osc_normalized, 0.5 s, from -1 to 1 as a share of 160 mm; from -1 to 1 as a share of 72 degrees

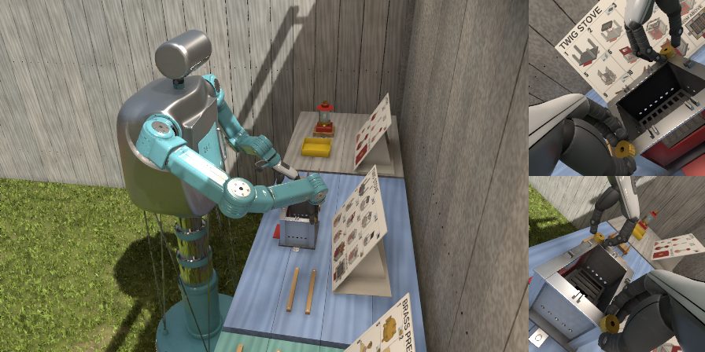R 493 -30 137, 0 0 -100, 1 100 0, 23, tips 15 28 124, 24 66 125, 6 66 125. L 380 127 138, 0 -1 -100, -100 -9 0, 25, tips 15 -27 124, 24 -67 125, 6 -67 125. Base. Camera 613 -1352 1073, -19 85 -50, 98 20 -3

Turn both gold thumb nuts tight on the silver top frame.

[0.002, 0.005, -0.002, 0.002, 0.001, 0.205, 0.92, 0.012, 0.077, -0.028, -0.006, -0.018, -0.010, 0.000, -0.020, -0.016, -0.003, -0.002, 0.006, -0.001, 0.001, 0.205, 0.91, 0.010, -0.071, -0.024, -0.006, 0.019, -0.012, 0.000, 0.018, -0.012, 0.000, 0.000, 0.000]
